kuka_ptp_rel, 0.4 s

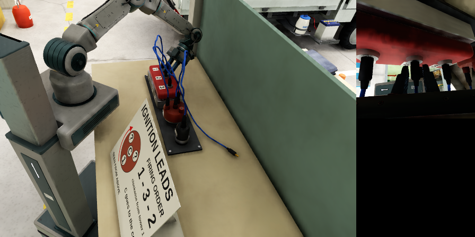R joints 3 68 -39 74 23 97 154, 469 -202 126, -71 25 -65, -33 -94 0, 25. Torso joints 615. Base. Camera -521 -678 839, 68 27 -68, 43 -90 7

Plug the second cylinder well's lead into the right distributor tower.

PTP_REL {A1 -1.78, A2 -4.09, A3 -0.70, A4 -2.26, A5 -8.78, A6 -7.85, A7 -13.60}
